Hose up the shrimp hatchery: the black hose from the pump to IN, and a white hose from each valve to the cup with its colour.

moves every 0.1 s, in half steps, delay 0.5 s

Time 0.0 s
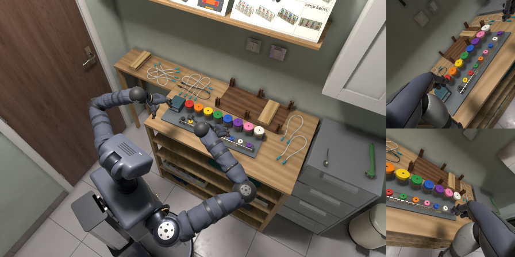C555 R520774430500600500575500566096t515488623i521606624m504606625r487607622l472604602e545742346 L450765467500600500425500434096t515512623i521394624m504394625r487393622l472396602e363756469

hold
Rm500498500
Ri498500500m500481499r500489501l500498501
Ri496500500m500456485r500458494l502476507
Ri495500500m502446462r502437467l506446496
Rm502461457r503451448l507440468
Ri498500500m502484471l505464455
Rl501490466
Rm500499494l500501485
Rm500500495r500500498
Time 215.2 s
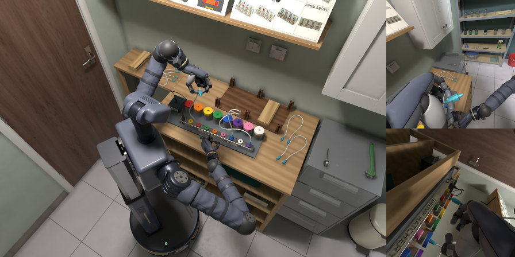C555 R511806446543523587410505543010t518529607i518565608m506543574r490540566l479539560e545781322 L502697435508590458402500480001t517465605i520443607m506455563r490457556l478458551e454704511

hold
R500500500500500500500
hold
hold
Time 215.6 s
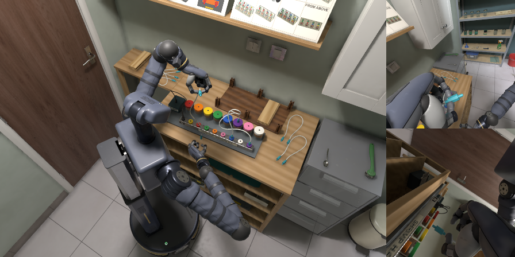C555 R499807445531515594405506531010t518529607i518565608m506543574r490540566l479539560e543787324 L501697435508590458402500480001t517465605i520443607m506455563r490457556l478458551e454704511

hold
hold
R501498502
R511498512500498507500
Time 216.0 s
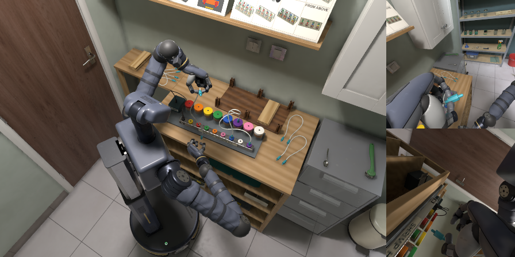C555 R498807447530514594405505530010t518529607i518565608m506543574r490540566l479539560e544788325 L501697435508590458402500480001t517465605i520443607m506455563r490457556l478458551e454704511

R521498527502498513500
R523500537502500513500
R520502540500500510500
R515502536499500506500 Lt504484491
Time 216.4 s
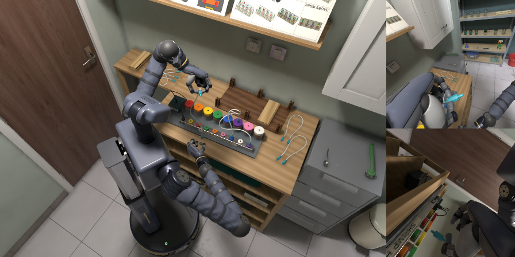C555 R498807447530514594405505530010t518529607i518565608m506543574r490540566l479539560e544787325 L502697435508590458402500480001t517465605i520443607m506455563r490457556l478458551e454704511

R510504525
R504502512
hold
hold
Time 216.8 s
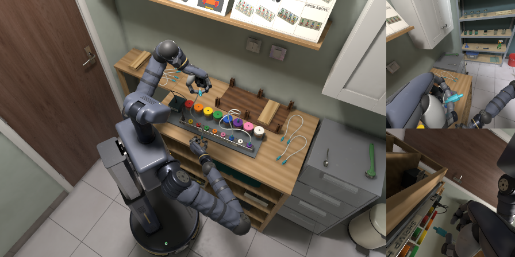C555 R503807454528516595404497529010t518529607i518565608m506543574r490540566l479539560e545789330 L502697435508590458402500480001t517465605i520443607m506455563r490457556l478458551e454704511

R500500500
hold
Rt500502500i500498500
Rt500505500i500495500
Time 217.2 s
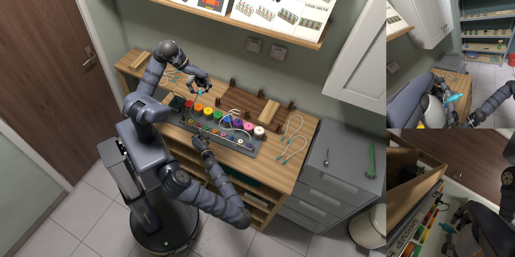C555 R504808458528517595404496529010t518529607i518565608m506543574r490540566l479539560e546789334 L502697435508590458402500480001t518465606i520443607m506455563r490457556l478458551e454704511

R502500499502498499500
R503500501i501495500
Rt500502500i501495500
Rt500498499i500498499
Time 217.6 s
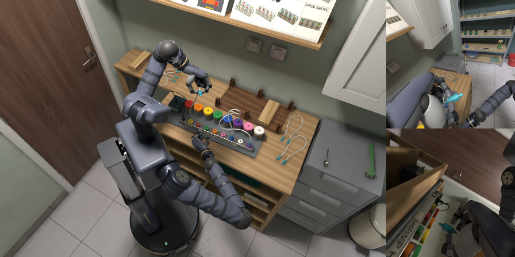C555 R504808458528517595404496529010t518529607i518565608m506543574r490540566l479539560e546789334 L502697435508590458402500480001t518465606i520443607m506455563r490457556l478458551e454704511

Rt501506496i501493495m500500498r500500498l500500498
Rt502514492i503487491m500500497r500500497
Rt502517491i503485491m500500497r500500497l500500497
Rm500500497r500500497
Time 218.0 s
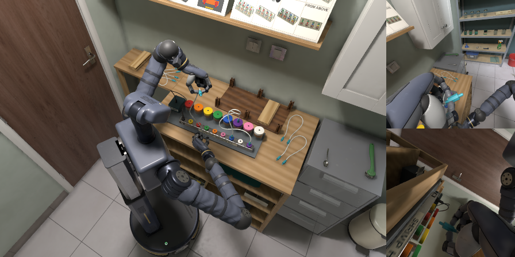C555 R504808458527516595404496528003t518533607i518560609m506543574r490540566l479539560e546789334 L502697435508590458402500480001t518465606i520443607m506455563r490457556l478458551e454704511

R500492500t501516491i503484491m500500497r500500497l501500497 L501506504
R502474503t502516492m500500497r500500497 L502518513
R509462516502506499500m500500497r500500497l500501498 L504532527
R519462541500518500500m500500497r500500497l500500498 L507544539
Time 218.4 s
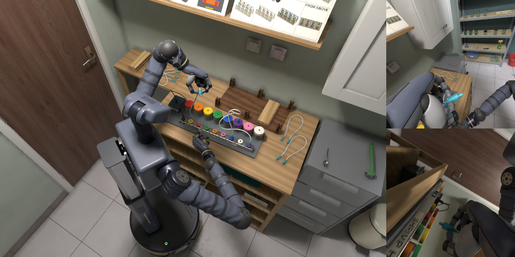C555 R504808458527516595404496528001t518535605i519557607m506544572r490540564l479539558e546789334 L502697435508590458402500480001t518465606i520443607m506455563r490457556l478458551e454704511

R530468564499528498500 L510554549
R542478585499538498500t502516491m500500497r500501498l500501498e508522592 L511562561
R550486599499542498500e500530609 L512560562e470558545
R553488607499544498500 L511552558e470550538
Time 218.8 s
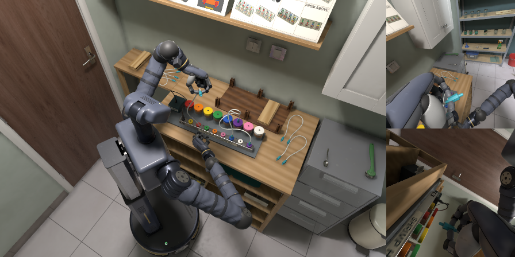C555 R505804458528516595404496529000t518535605i519558607m506544568r491540561l479539555e548787335 L502700437508590458402500480001t518465606i520443607m506455563r490457556l478458551e453707514

R553488604497544499500m500501499r499501499l500501499 L509540548e474542530
R551486601497544499500 L506530537
R548490593499542498500 L504518524
R540500579499536498500r500502499 L502508510
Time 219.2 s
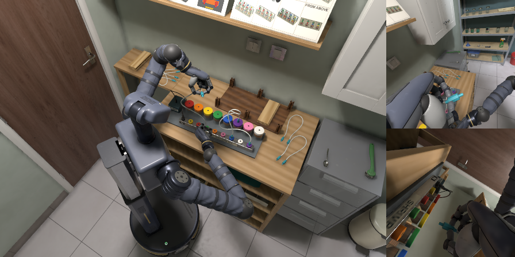C555 R513798473548516586413497549000t518535605i519558607m506544564r491540558l479540552e550790353 L504712448508590458402500480001t518465606i520443607m506455563r490457556l478458551e449719523

R529514555499524498500
R515528529500512500500
R506530508500506500500
R502518499
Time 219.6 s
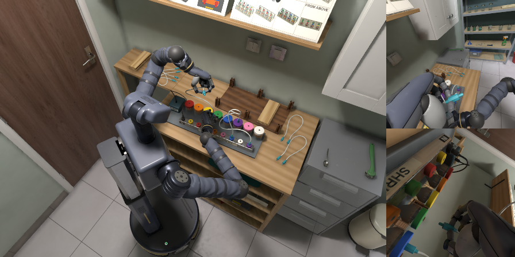C555 R527796496575517564435499576001t517535605i519558608m506545563r490541557l478542551e545794378 L506720458508590458402500480001t518465606i520443607m506455563r490457556l478458551e445726528

R500506500
hold
hold
hold
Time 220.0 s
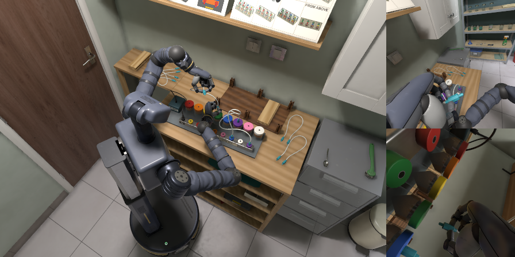C555 R531800504582517554445500584001t517535605i519558608m506545563r490543556l478542551e539798387 L506720458508590458402500480001t518465606i520443607m506455563r490457556l478458551e444727528

hold
R499510496508500509500
R501520494515500514500
R501524494511500512500
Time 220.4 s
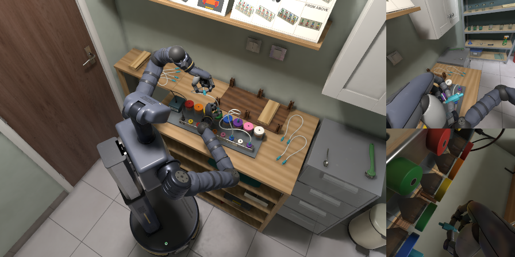C555 R531801504582517554445500584001t517535605i519558608m506545563r490543556l478542551e539799387 L506720458508590458402500480001t518465606i520443607m506455563r490457556l478458551e444727528

R501522497t504516491i503483489e493512490
R500518500
R500514500
R500510500
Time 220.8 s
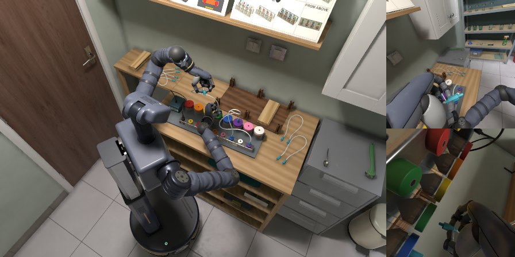C555 R531803503581519555445493583001t517535605i519558608m506545563r490543556l478542551e537802384 L506720458508590458402500480001t518465606i520443607m506455563r490457556l478458551e444727528

hold
hold
hold
hold
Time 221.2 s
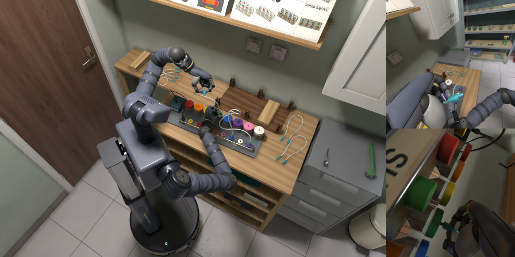C555 R531806503581519556445490583001t518535605i518557607m506545563r490543556l478542551e536804383 L506720458508590458402500480001t518465606i520443607m506455563r490457556l478458551e444727528

hold
hold
hold
R500508500
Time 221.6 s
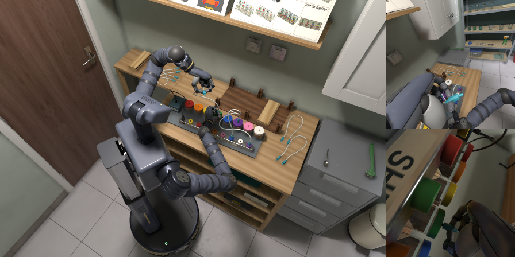C555 R531807503581519555445490583001t518535605i518557607m506545563r490543556l478542551e536805383 L506720458508590458402500480001t518465606i520443607m506455563r490457556l478458551e444727528

R503514501t504522486i505478484
R504518499t504524485i505477483
R504520499t505525484i506476482
R504522499
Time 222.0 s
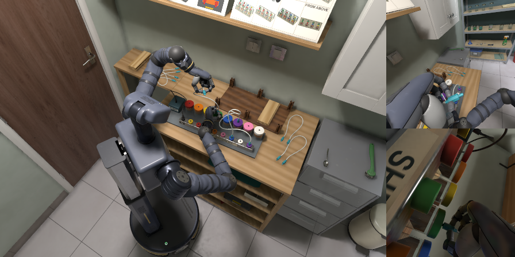C555 R531807503581519555445490583001t518535605i518557607m506545563r490543556l478542551e536804383 L506720458508590458402500480001t518465606i520443607m506455563r490457556l478458551e444727528

R504524499
R506526498
R506528498
R506524498
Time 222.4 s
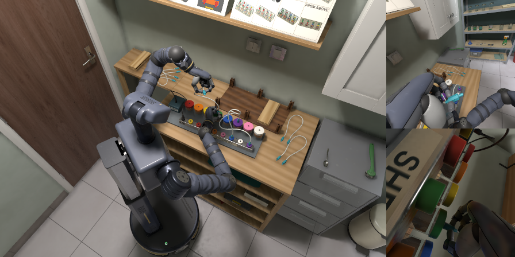C555 R531808503581519556445489583000t517536605i519557607m506545563r490543556l478542551e535805382 L506720458508590458402500480001t518465606i520443607m506455563r490457556l478458551e444727528

hold
Rt505524484
hold
Rt505523485i506476483
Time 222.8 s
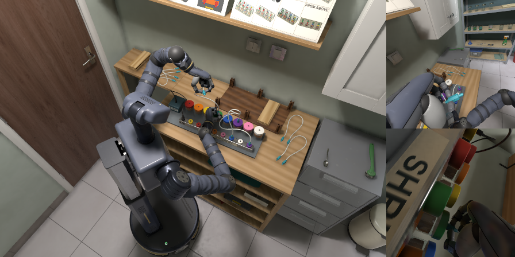C555 R531809503581519556445489583000t517536605i518558607m506545563r490543556l478542551e534806382 L506720458508590458402500480001t518465606i520443607m506455563r490457556l478458551e444727528

R504514499499500498500t503512494i503487493
R502504499500500500500t501500500i500499500
R500500500t501498500i500501500
R501498502500500500500t501497500i500502499
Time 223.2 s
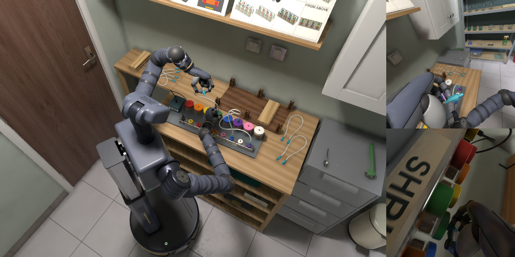C555 R531810503581519556445489583000t515537605i518558608m506545563r490543556l478542551e534806382 L506720458508590458402500480001t518465606i520443607m506455563r490457556l478458551e444727528

R492496491t501496500i500502499
R481492477t500491500i499508499m500499503r500498502l500499501
R466488458t501493501i499509500m500500506r500499504l501497503
R456484443498500501500i499506500m500500506r500497505l500498505e507506468
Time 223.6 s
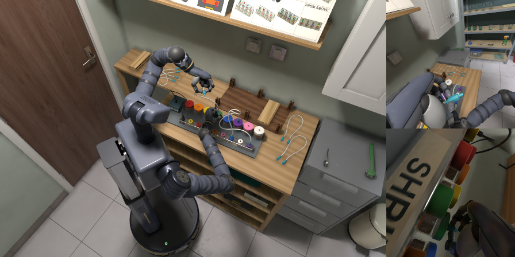C555 R531810503581519556445489583002t515535605i518560608m506545563r490543556l478542551e534807382 L506720458508590458402500480001t518465606i520443607m506455563r490457556l478458551e444727528

R450482425498500504500i500501500m500500506r500499506l500499503e510504462 L507508503506504501500
R448476412495498506500m500499505l500500502 L518520512511510502500
R456474399491498511500r500501503l501500502 L534538520519514504500
R472472390489498515500m500500502r500500502 L544552528527518503500
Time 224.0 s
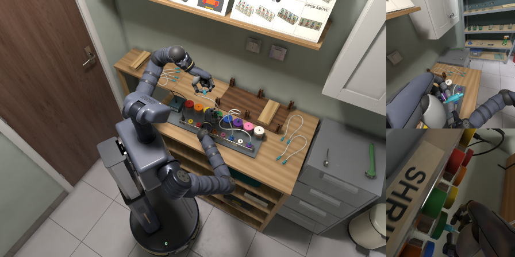C555 R526808497580519556445489583015t516526606i517569608m506544567r490541559l479539553e534808379 L506720458508590458402500480001t518465606i520443607m506455563r490457556l478458551e444727528

R499472386485498520500r500500502l500500502 L553564534536524502500
R526474387481498528500l500500502 L558578538543530502500
R555476396476498532500e554412392 L551586538548534499500
R575480409475496534500e549386378 L538588534550538495500
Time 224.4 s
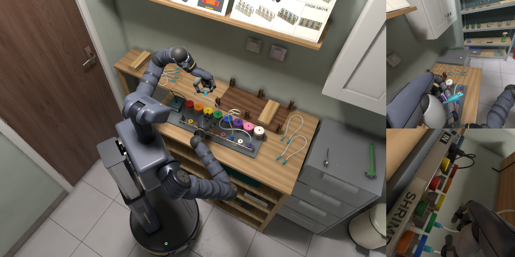C555 R517804480578525557444489582015t517526606i517568607m506543573r490541564l479539556e537808369 L510725461505594465401500486001t518465606i520443607m506455563r490457556l478458551e446729528

R589480418473498535500 L528588529552538491500
R594478422473500535500 L519588528551538486500
R596474424475504537500 L513586525549538483500e480534514
R594470425476510539500 L507586524550536480500e469536519
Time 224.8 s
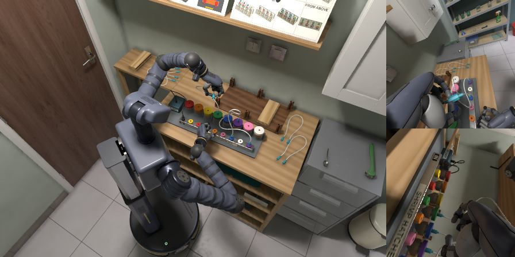C555 R523799454569549553444490582015t517526606i517568607m506544574r490541566l479539559e545797349 L522743471499600498401499511001t518465606i520443607m506455563r490457556l478458551e452734527

R591464424477514538500 L506586523547536477500
R587462422477518538500 L502588520545538474500
R582458421480524538500 L498586518543538470500
R576452420480530538500 L494584519542536469500
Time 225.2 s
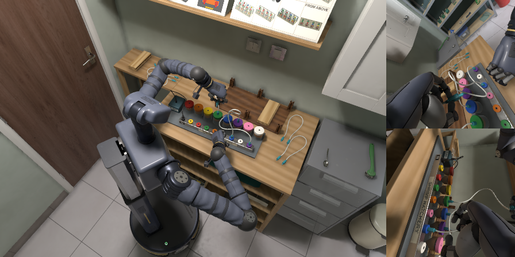C555 R542796437553574540447492585015t517526606i517568607m506544574r490541566l479539559e549772324 L526761478513593533408500538001t518465606i520443607m506455563r490457556l478458551e450742529

R571446419482538537500 L487580516538536467500
R565442418485544537500 L479578512535538463500
R554440424490548534500 L467572506533536460500
R543440429493550529500 L454562500529534461500
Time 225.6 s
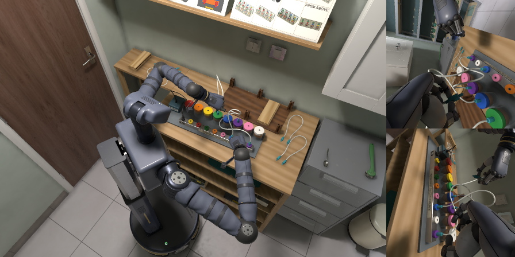C555 R557789422537590524460492591015t517526606i517568607m506544574r490541566l479539559e544760312 L528777482539576553419500559001t519465606i520443607m506455563r490457556l478458551e441753533

R532440437495552525500 L448554495524532464500
R518442446498552521500 L451554493520526469500
R509444453499552516500 L458554492515520475500
R496444459500556510500 L474550494509512484500
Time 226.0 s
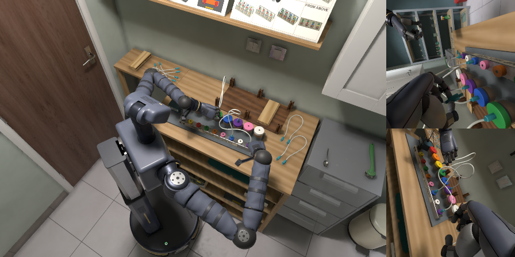C555 R571776403514599506496495600015t517526606i517568607m506544574r490541566l479539559e541755307 L524794485573543554440500580001t519465606i520443607m506455563r490457556l478458551e422767535

R482440464500560507500 L486542497504506492500e482516491
R472442471499562503500 L496522498502502496500e496508498
R468444476497560499500 L500506500
R470452482497552499500
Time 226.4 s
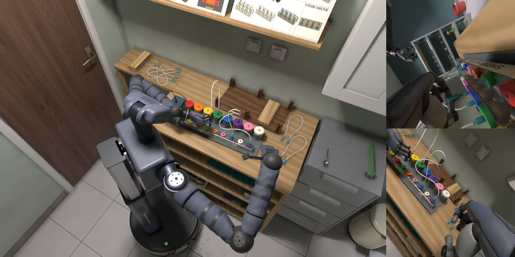C555 R574763391501600502535498594015t517526606i517568607m506544574r490541566l479539559e538752303 L514805483588521544455500589001t519465606i520443607m506455563r490457556l478458551e401776532

R475460485498542501500e510478515
R480470489498532501500e510480515
R487478492497522499500e509484513
R492490496498512501500 L500500500
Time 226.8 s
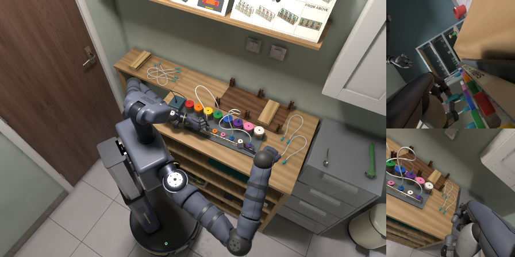C555 R569753385500600502568499573015t517526606i517568607m506544574r490541566l479539559e536748301 L513809482589518543457500590001t519465606i520443607m506455563r490457556l478458551e399778531

hold
hold
hold
hold
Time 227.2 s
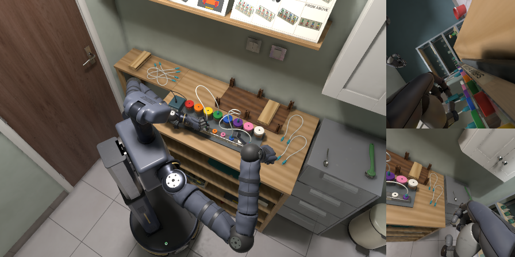C555 R565745382500600500585499553015t517526606i517568607m506544574r490541566l479539559e538745304 L513809483589518543457500590001t519465606i520443607m506455563r490457556l478458551e399778531

hold
hold
hold
hold
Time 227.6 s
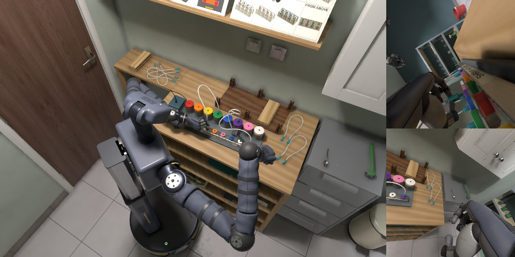C555 R565745382500600500585500552015t517526606i517568607m506544574r490541566l479539559e538744304 L514809483589518543457500590001t519465606i520443607m506455563r490457556l478458551e399778531

L497514499497502502500
L497526499492502503500
L497528499
L500522500
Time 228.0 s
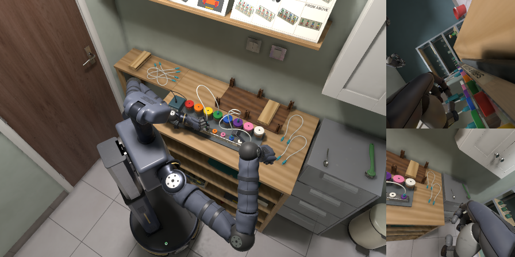C555 R565745382500600500585500552015t517526606i517568607m506544574r490541566l479539559e538744304 L513809483589518543457500590001t519465606i520443607m506455563r490457556l478458551e399778531

L500512500
hold
hold
hold
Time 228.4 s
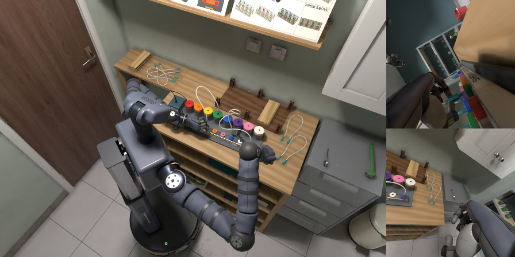C555 R565745382500600500585500552015t517526606i517568607m506544574r490541566l479539559e538744304 L513813483589520541457503590001t519465606i520443607m506455563r490457556l478458551e398780530

hold
L499510503t504481489i504518488
L501514504t504476484i504522483
L501516504
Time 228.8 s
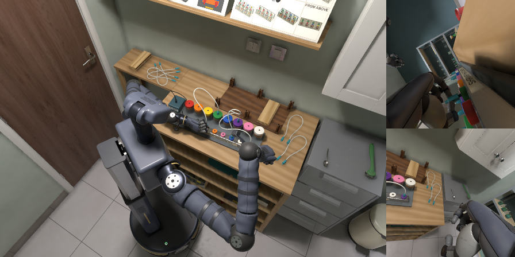C555 R565745382500600501585500552015t517526606i517568607m506544574r490541566l479539559e538744304 L513814482589520541457503590001t518465606i519443607m506455563r490457556l478458551e398781529

L501518504t505475483i506524483
L501520504t505475484
L500524507
L500526507
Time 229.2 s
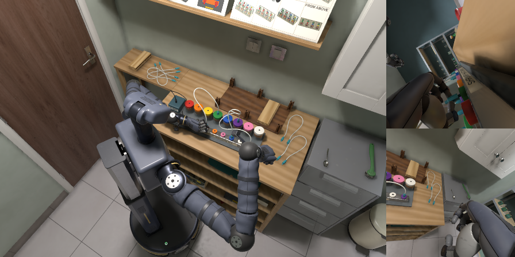C555 R565745382500600501585500552015t517526606i517568607m506544574r490541566l479539559e538744304 L513815483589520541457503590000t518465605i519443607m506455563r490457556l478458551e398781529

L500524507
Lt504476483i506525481
L501522509
hold
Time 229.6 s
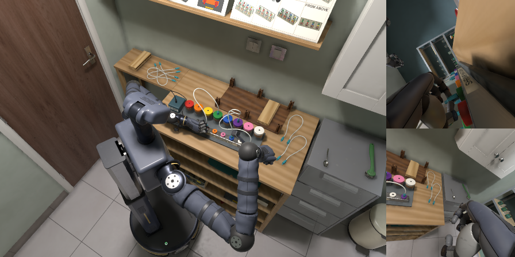C555 R564745382500600501585500552015t517526606i517568607m506544574r490541566l479539559e538744304 L513817483589520541458503591000t517464605i518442608m506455563r490457556l478458551e398782529

hold
hold
hold
L501508504t506478486i505523484
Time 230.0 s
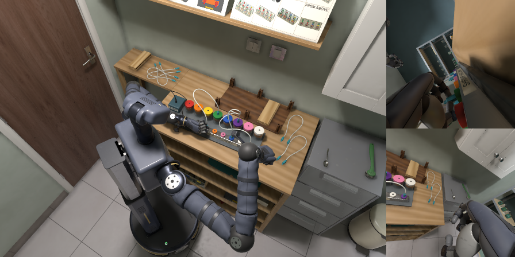C555 R564745382500600501585500552015t517526606i517568607m506544574r490541566l479539559e538744304 L513817483589520541458503591000t515463605i518442608m506455563r490457556l478458551e398783529

L500502500500500500500t503490495i503512494
L500500500502502499500t500500499i500501500
L497502499t499501500i499499500
L482498498t499502500i497498499
L461488493500500500500t499504500i499497499
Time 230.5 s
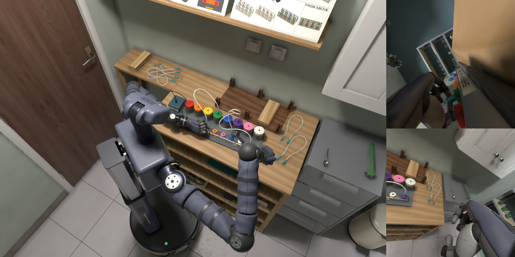C555 R564745382500600501585500552015t517526606i517568607m506544574r490541566l479539559e538744304 L513817483589520541458503591000t515463605i518442608m506455563r490457556l478458551e398783529

L438474492498500504500t500509500i498491499m500501504r500501502l500501501
L435466494497500509500t502507501i498492500m500500506r500502506l501502505
L479466508495500513500i498496500m500500506r500501504l500501504
L534470520493500517500m500500506r500503504l501502504e524470517
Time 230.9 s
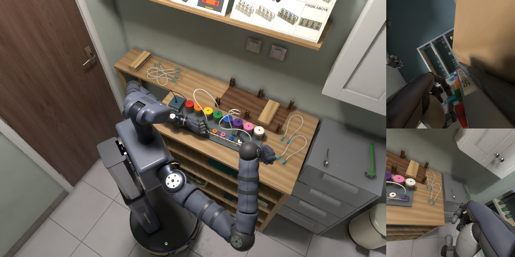C555 R565745382500600500585500552015t517526606i517568607m506544574r490541566l479539559e538744304 L513817482589520540458503591002t515465606i519440609m506455563r490457556l478458551e396782529

L564472529492500520500t501501500m500501505r500502504l501502503e550478523
L567472534490496521500l501501503e559472525
L564470536487492524500m500500502
L563468539487488526500r500500502l500500501
